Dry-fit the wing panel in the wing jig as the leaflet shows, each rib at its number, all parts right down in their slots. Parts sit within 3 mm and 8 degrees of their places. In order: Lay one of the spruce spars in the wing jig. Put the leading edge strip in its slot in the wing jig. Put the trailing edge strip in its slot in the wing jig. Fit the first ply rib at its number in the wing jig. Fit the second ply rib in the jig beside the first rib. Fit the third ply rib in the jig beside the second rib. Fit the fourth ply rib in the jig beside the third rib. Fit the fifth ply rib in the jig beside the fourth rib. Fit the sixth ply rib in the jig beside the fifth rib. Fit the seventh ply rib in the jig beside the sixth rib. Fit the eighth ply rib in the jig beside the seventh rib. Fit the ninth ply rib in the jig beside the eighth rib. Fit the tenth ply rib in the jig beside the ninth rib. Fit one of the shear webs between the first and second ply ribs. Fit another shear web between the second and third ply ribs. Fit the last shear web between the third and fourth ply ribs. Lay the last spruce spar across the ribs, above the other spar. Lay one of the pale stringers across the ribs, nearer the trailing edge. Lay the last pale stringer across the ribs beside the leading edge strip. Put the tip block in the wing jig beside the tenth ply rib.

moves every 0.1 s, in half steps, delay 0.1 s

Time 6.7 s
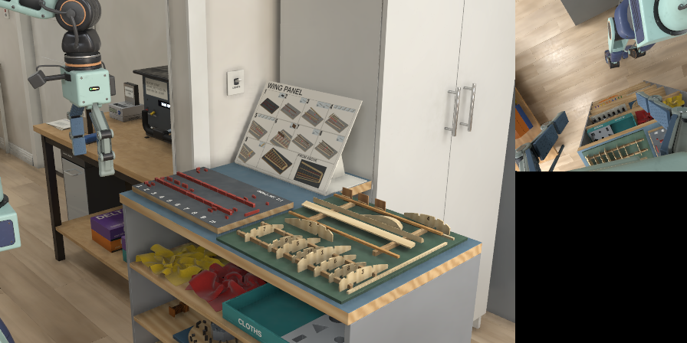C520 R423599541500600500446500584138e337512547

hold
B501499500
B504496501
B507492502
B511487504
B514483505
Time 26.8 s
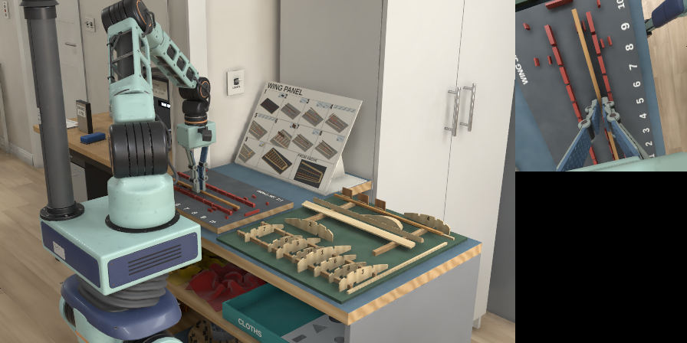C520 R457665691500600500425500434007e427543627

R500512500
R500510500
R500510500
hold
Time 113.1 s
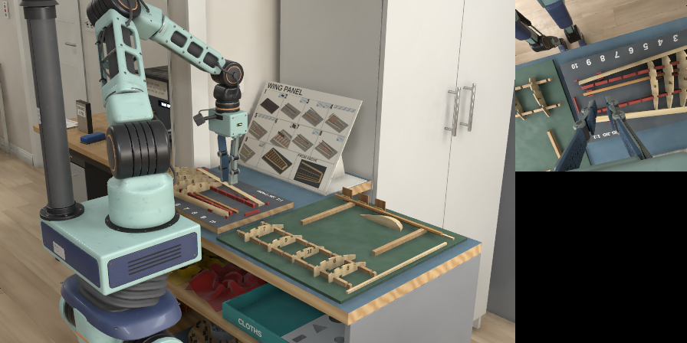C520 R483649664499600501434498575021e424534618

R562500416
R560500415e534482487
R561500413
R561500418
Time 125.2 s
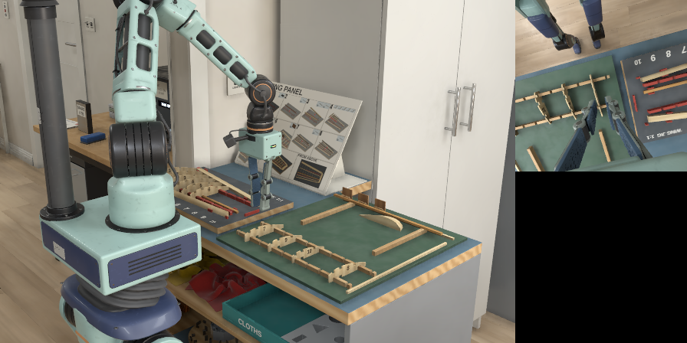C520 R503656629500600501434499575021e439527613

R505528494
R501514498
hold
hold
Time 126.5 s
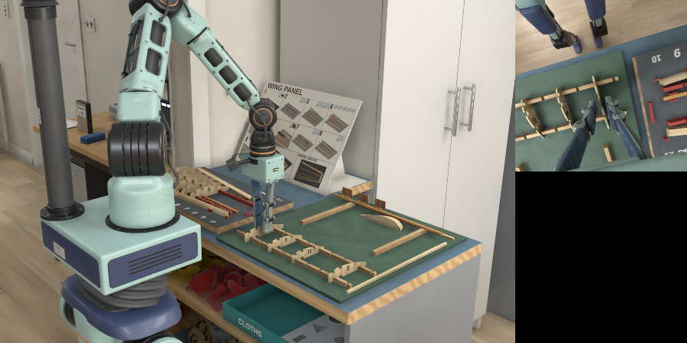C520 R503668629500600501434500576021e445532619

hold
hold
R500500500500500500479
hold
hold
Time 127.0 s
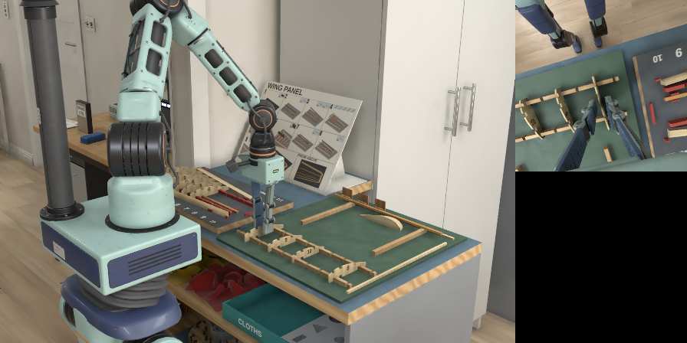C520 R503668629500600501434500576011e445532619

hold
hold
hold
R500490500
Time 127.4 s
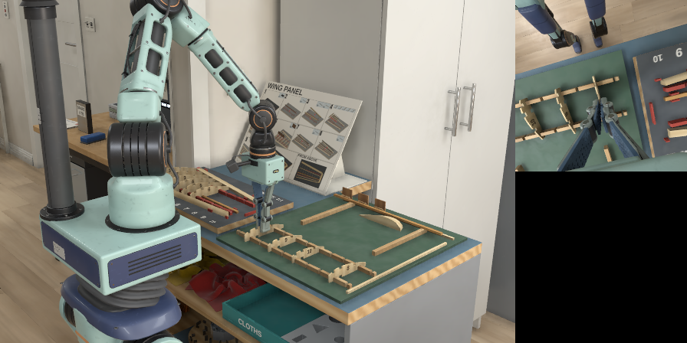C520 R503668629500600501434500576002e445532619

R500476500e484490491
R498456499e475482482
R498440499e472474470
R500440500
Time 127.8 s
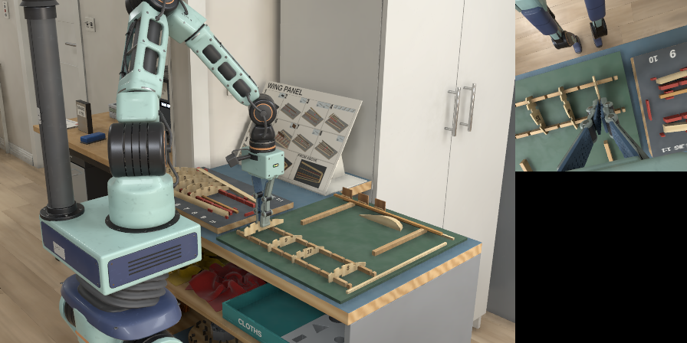C520 R503659629500600501434499576002e441528614

R500458500
R502476501
hold
hold
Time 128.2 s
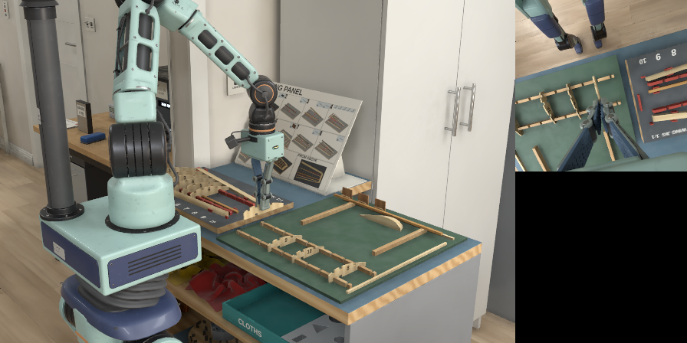C520 R503652629500600501434500575002e439525611

hold
R494488508
R486476522
R471474549
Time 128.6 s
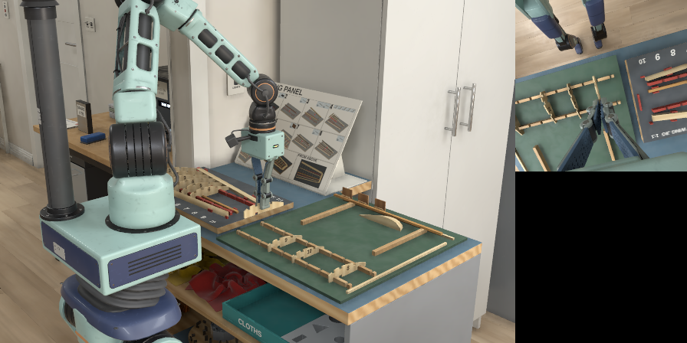C520 R502650631500600501435500576002e436525610

R457482575e458512510
R449490589e454520519
R445496592e460524521
R445498592e466526522
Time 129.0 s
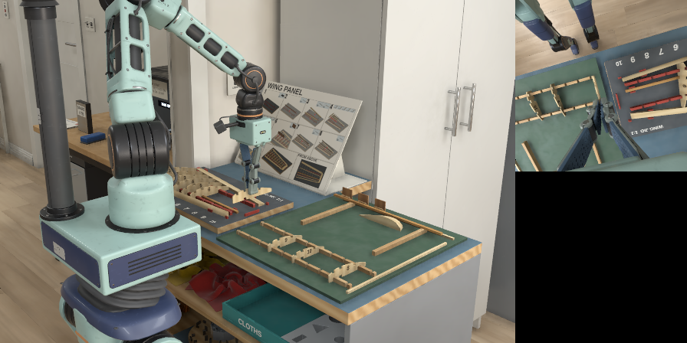C520 R491647649500600500434500576002e427529613

R445500593e470528522
R445502593502498501500e472530523
R448504591e475534526
R447510592e478538530
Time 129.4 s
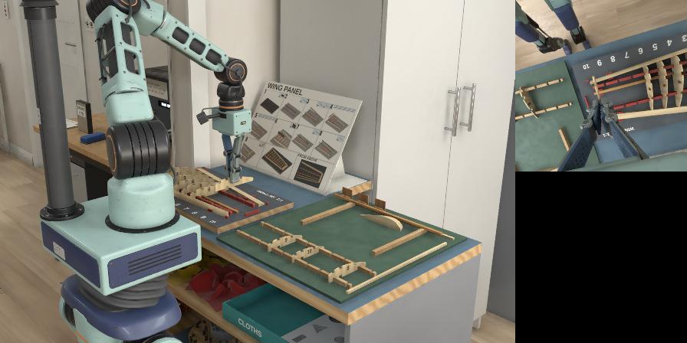C520 R480647667500600500434500575002e420536619

R451520585e483542532
R464542560
R482556531
R495548511
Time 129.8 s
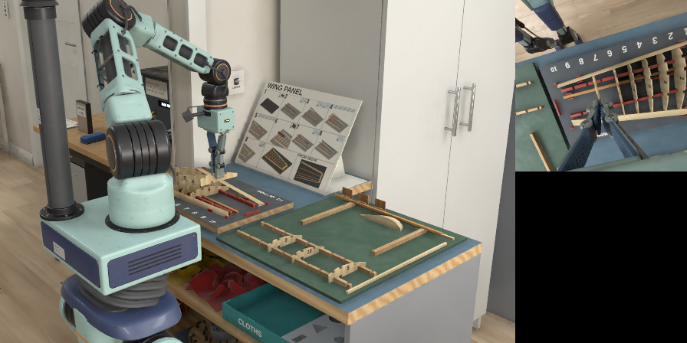C520 R470655683500600500434500575002e417545626

R499532502
R501514498
R501504498
hold
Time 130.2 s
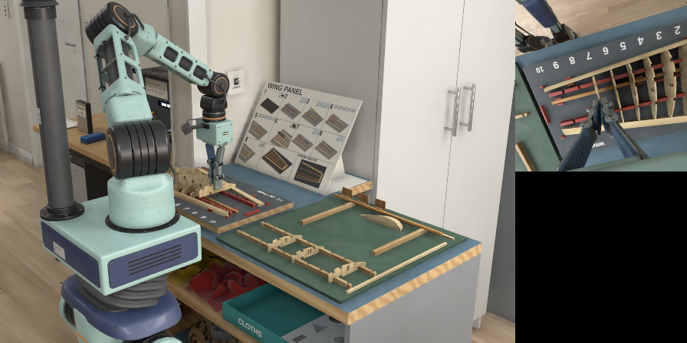C520 R470660683500600501434499575002e418547627

hold
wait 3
R500510500
R500518500
R500518500
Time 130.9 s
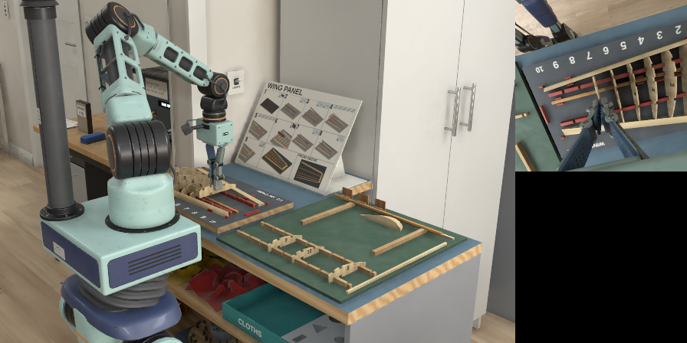C520 R470661683500600500434500575002e418548628

R500516500
R500514500
R500510500
R500506500
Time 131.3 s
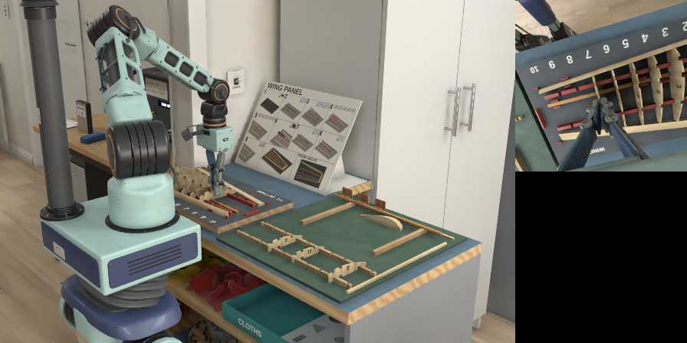C520 R470664683500600501434499575002e419549629

hold
hold
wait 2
R500500500500500500514
R500500500500500500506
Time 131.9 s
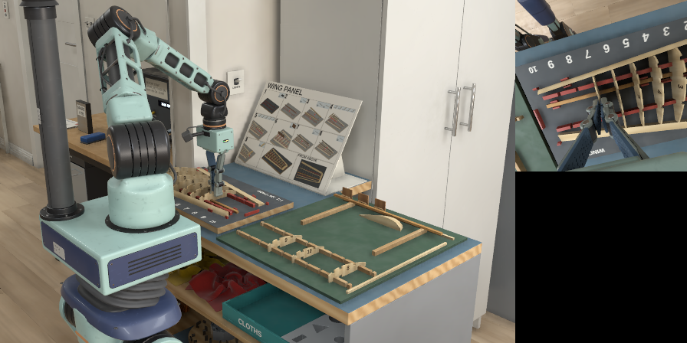C520 R470665683500600501434499575004e419549629

hold
hold
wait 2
R500490500e492500499
R500476500
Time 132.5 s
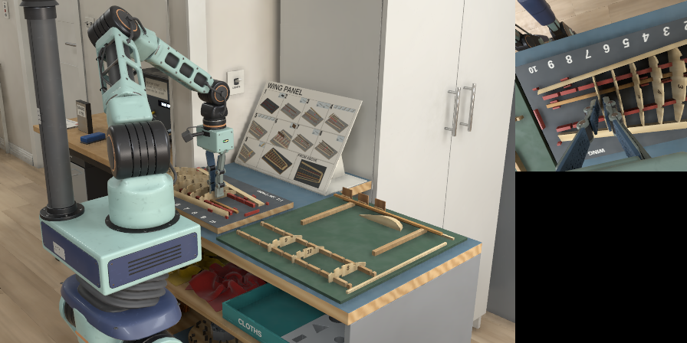C520 R470665683500600501434499575012e418549629

R500454500
R505436494
R525442465
R547458436500500500509e516458470
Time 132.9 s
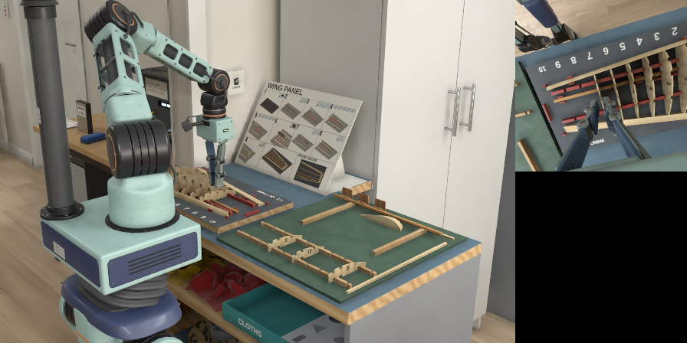C520 R471654682500600501434499575012e419542624

R558478421e522464475
R561490413e528466477
R564496412e532470482
R563500414
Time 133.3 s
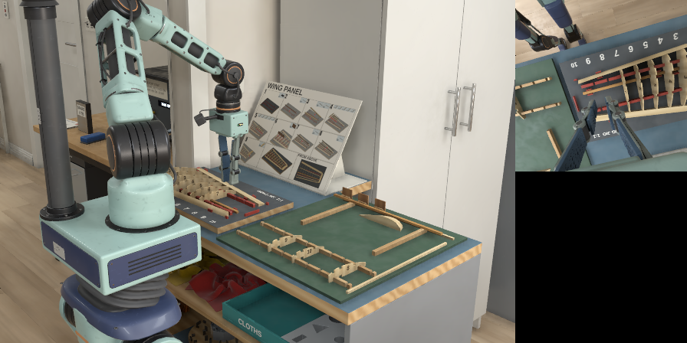C520 R484649664500600501434499575021e425534618

R563500414
R560500415
R561500413e538486489
R563500414
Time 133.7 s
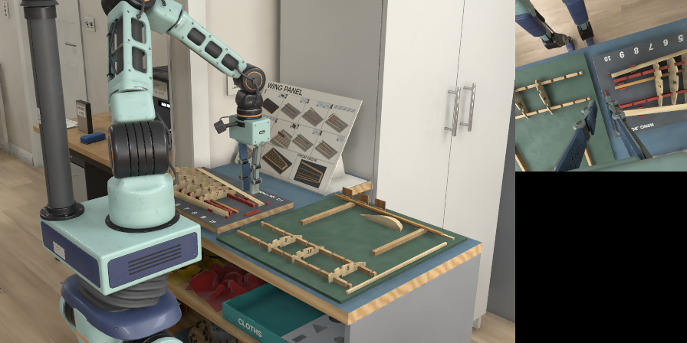C520 R498649645500600502434499575021e434528614

R562500416
R563498414
R561500413e548494491
R560500415e548498495
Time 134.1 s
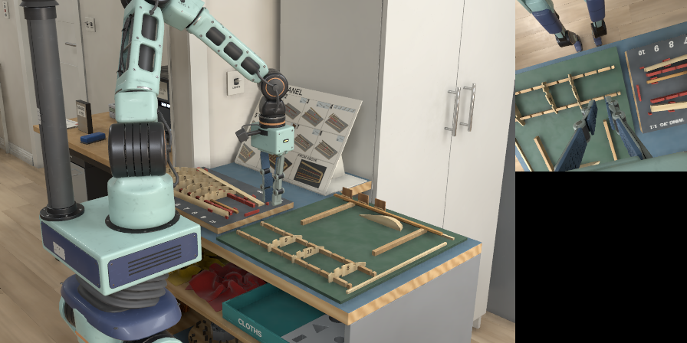C520 R514649624500600502434499575021e446526611

R560500415
R562500416
R563500414
R562500416e557508491
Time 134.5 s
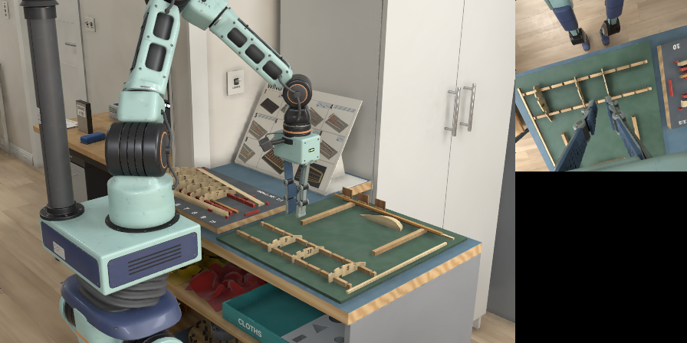C520 R526649607500600501434499575021e459525608

R560500415
R560502415
R563506414
R558512421e568522487
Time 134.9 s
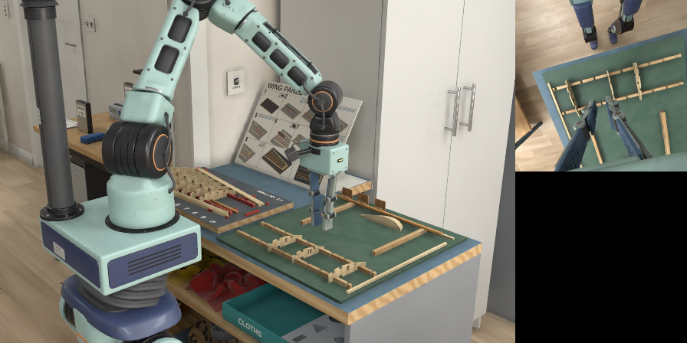C520 R542650586500600501434499575021e474528604

R546528437
R531542457
R516538479
R505528494
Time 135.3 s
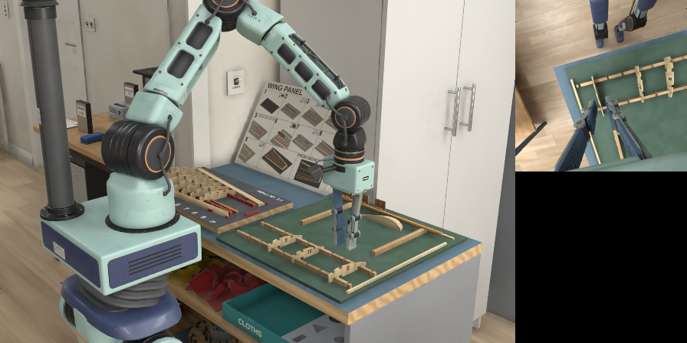C520 R549657576500600501434499575021e486533602

R497514501
hold
hold
hold
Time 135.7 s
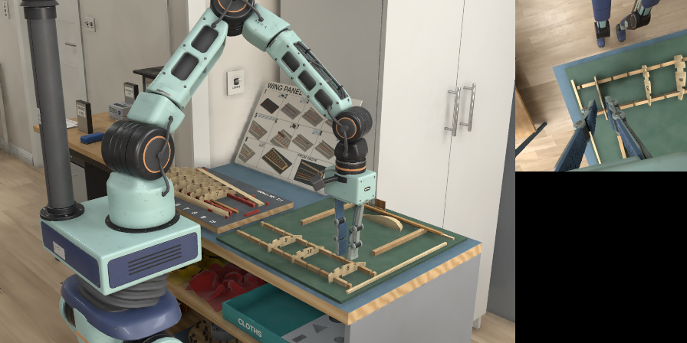C520 R549659576500600501434500575021e487534603

hold
R500510500
R500524500
R500534500
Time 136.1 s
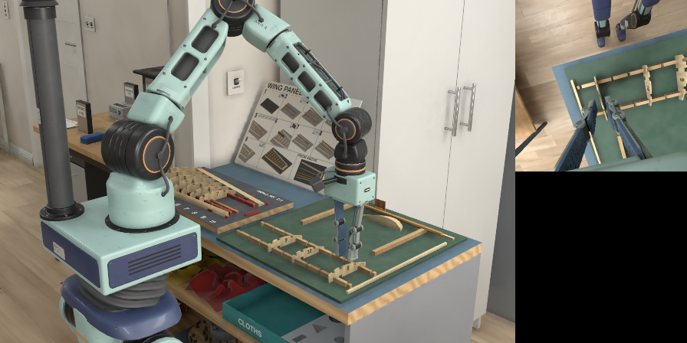C520 R549663576500600501434500575021e488535603

R502534501
R500526500
R500516500
hold
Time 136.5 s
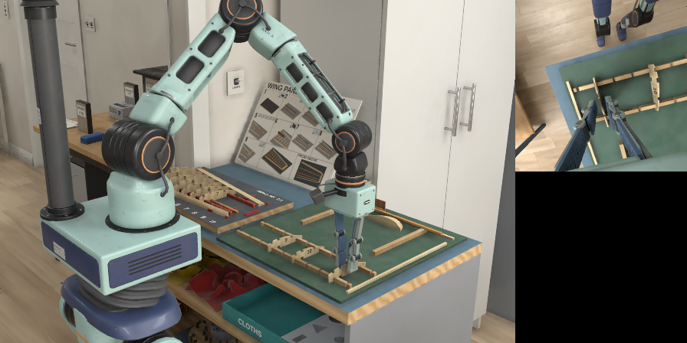C520 R549668576500600501434500575021e491538603

hold
hold
R500500500500502500479
Re499506508
hold
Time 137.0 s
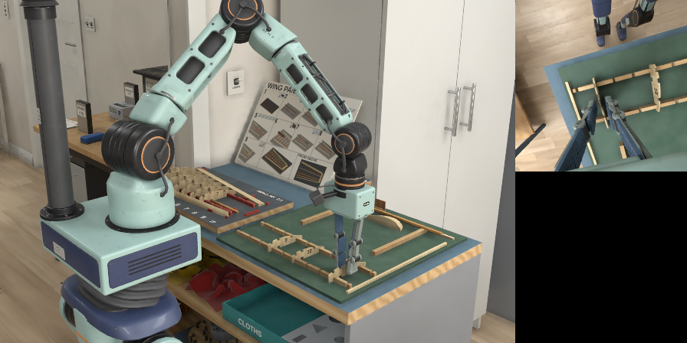C520 R549668576500600501435500576015e491538604

hold
hold
hold
R500492500
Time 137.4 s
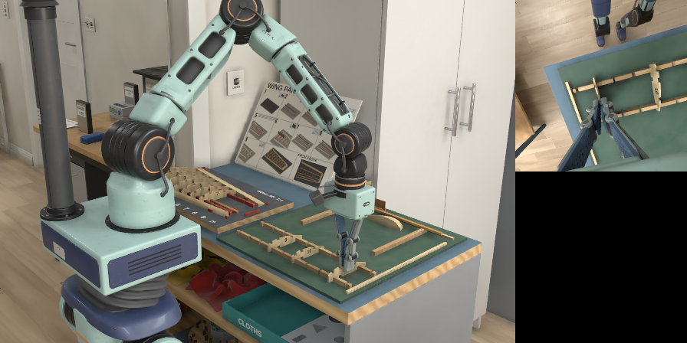C520 R549668576500600501435500576002e491539604

R500476500
R500456500
R500438500
R500440500
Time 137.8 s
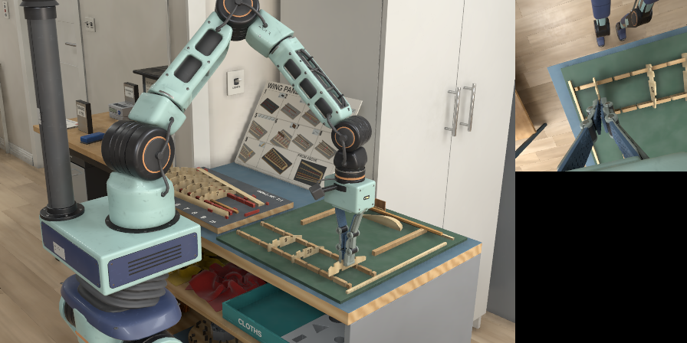C520 R549659576501600501435500576002e486534603

R500456500
R500476500
hold
hold
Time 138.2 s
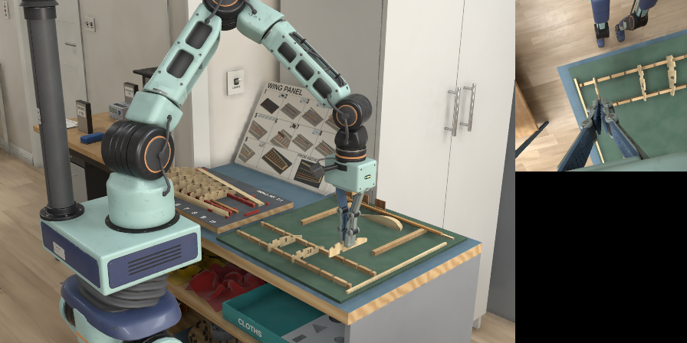C520 R549652576500600501435500576002e483531601

hold
R494488508
R486476520e472490509
R468474547e451484517
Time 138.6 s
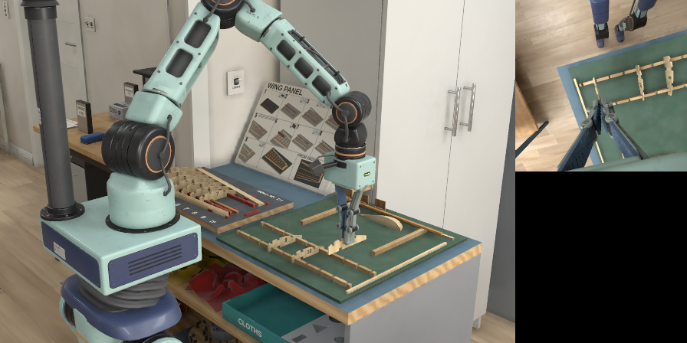C520 R548650578501600501435500576002e480529602

R450482572e434480519
R441488583e427482520
R437496586e432488520
R439498587499498502500
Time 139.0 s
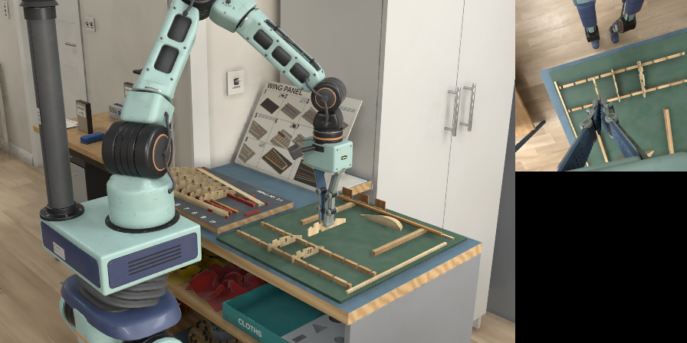C520 R533647597501600500434500576002e465526606

R438500588
R439500587
R437500586e441500513
R437500586e442504516
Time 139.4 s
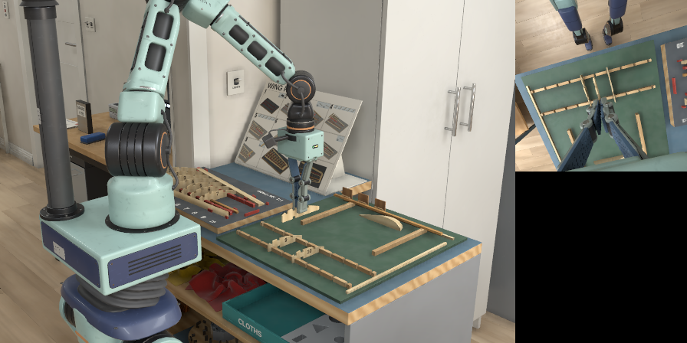C520 R521647614500600500434500575002e450525609

R439502587e446506513
R439502587e449508512
R439500587e450510513
R439500587e453512512
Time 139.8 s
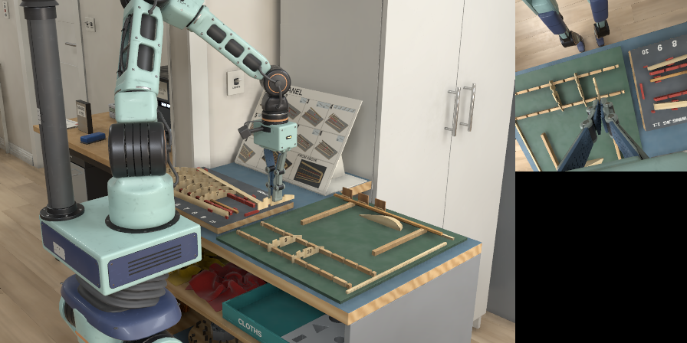C520 R505647636500600500434500575002e438527613

R439500587e457514513
R438500588e457518513
R439500587e458520514
R439502587e462522516
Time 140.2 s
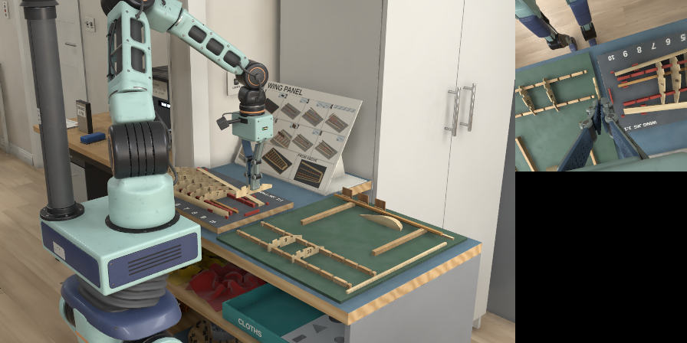C520 R493647653500600500434500575002e428531616

R439504587e466524517
R437510586e469530521
R441520581e473534525
R461540557e485536528
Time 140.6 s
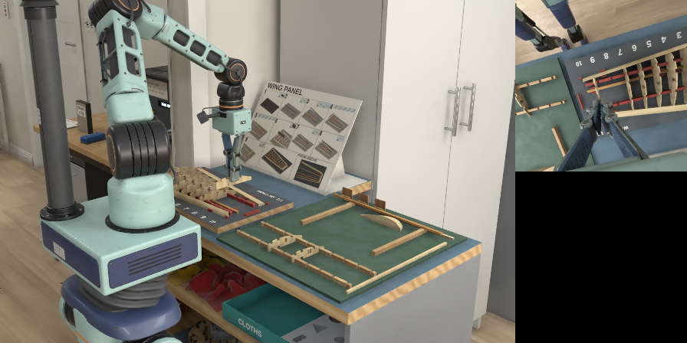C520 R479649671500600499434501575002e421538621

R480556530e497534527
R492550512e503522519
R499532502e502512510
R501514498
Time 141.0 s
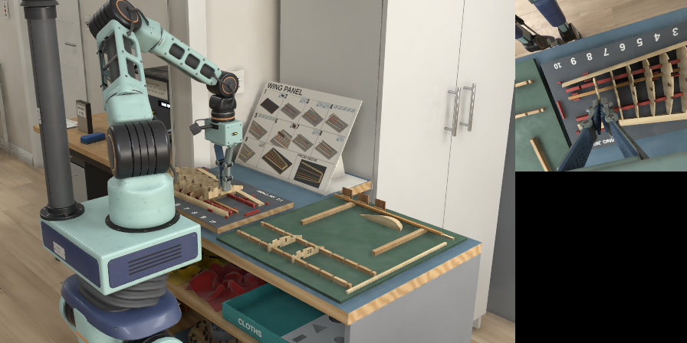C520 R477659676500600500434500575002e421544626

hold
hold
hold
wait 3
R500510500
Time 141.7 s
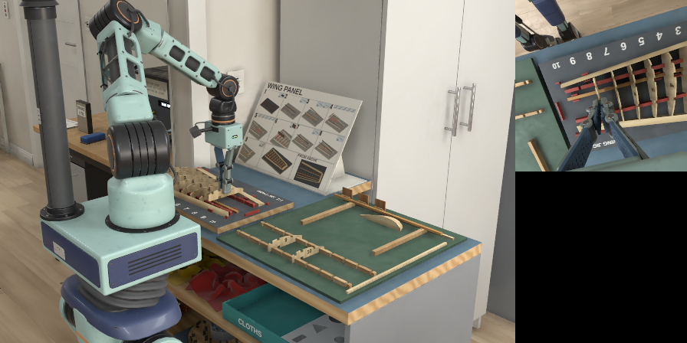C520 R477660675500600500434500575002e421544626

R500518500
R502520501
R500516500
R500512500
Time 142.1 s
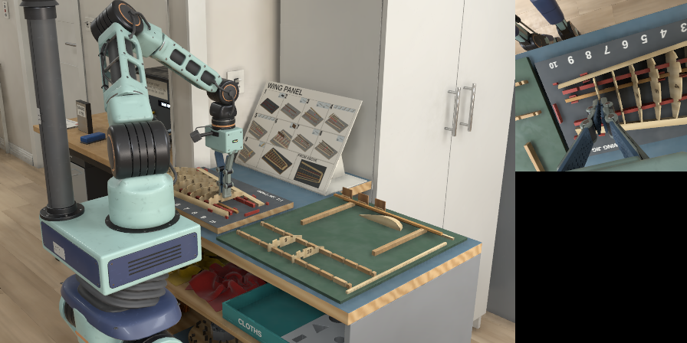C520 R477664676500600500434500575002e421546627

R500510500
hold
hold
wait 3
R500500500500500500514
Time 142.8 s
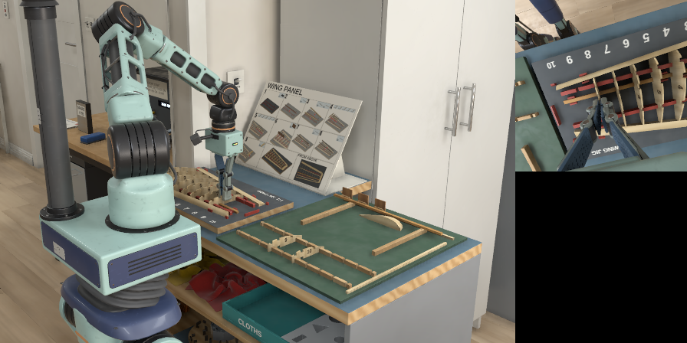C520 R477665676500600500434500575002e421546628

R500500500500500500506
hold
hold
hold
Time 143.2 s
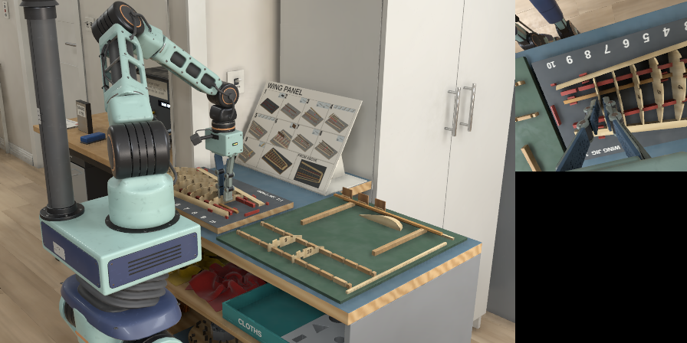C520 R477665676500600500434500575012e421546628

hold
R500490500
R500476500
R500454500
R503438493e494472475
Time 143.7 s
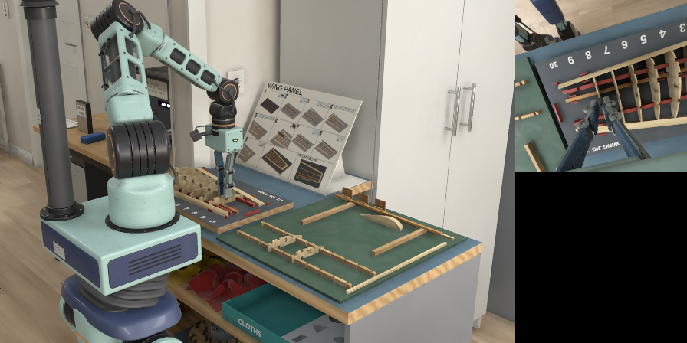C520 R477657675500600501434499575012e421543626

R521444463e500464471
R541458433500500500509e514458469
R552478418
R555490413
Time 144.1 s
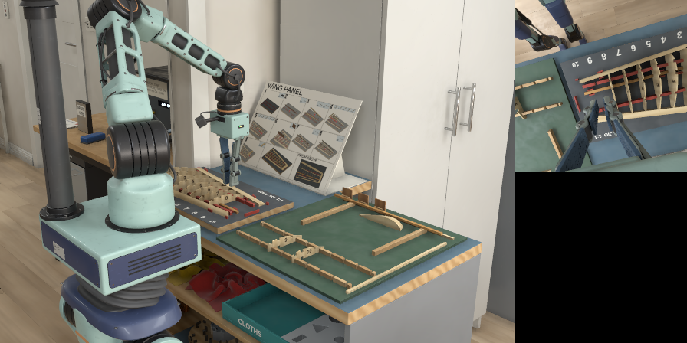C520 R485650663500600501434499575021e424535619

R555496413
R556498411e533478484
R554500410e533482486
R554500410e538482484
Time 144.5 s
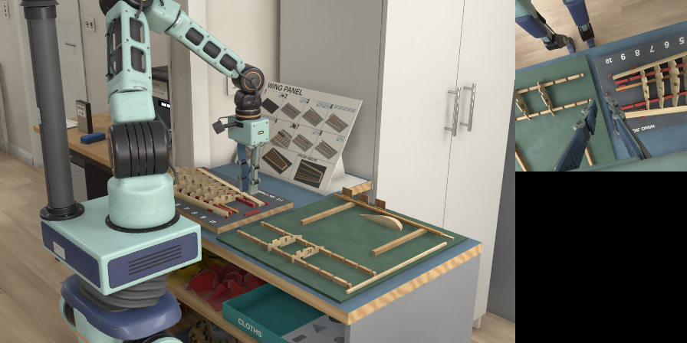C520 R497649644500600501434499575021e432528614

R556500409
R556502411
R556506411
R550514417e550498496
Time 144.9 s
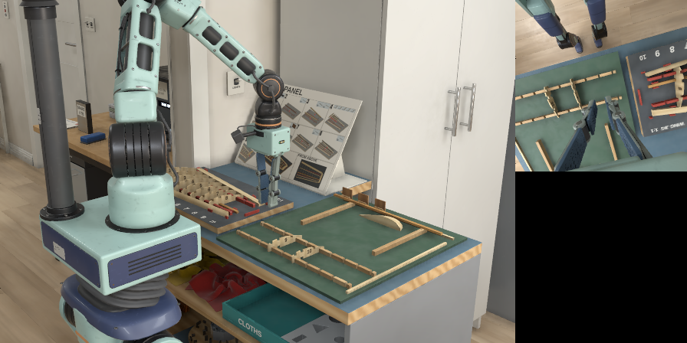C520 R510650624500600501434499575021e443524610

R540528437e546510510
R526540457e541518516
R513538477
R503528493
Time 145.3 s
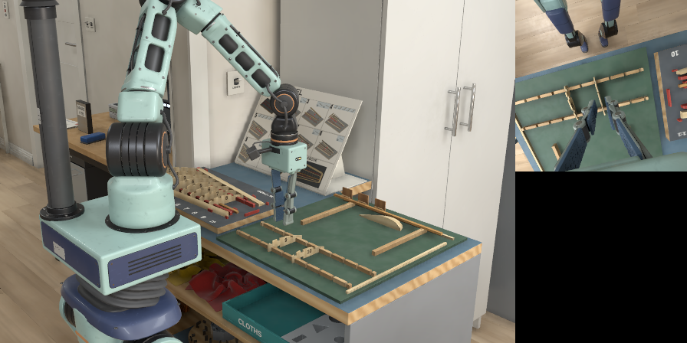C520 R516657613500600501434499575021e452527612

R500514500
hold
hold
hold
hold
